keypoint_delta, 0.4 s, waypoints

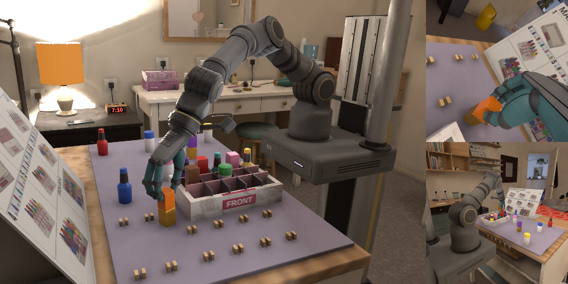R -80 294 587, 0 100 0, -69 0 -72, 21, tips 13 28 105, 19 62 107, 3 62 108. Base. Camera 377, 1 32 95, 100 -2 0

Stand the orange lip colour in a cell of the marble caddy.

R510457507490500490510500512t500506498i500499500m500497499 B500500500
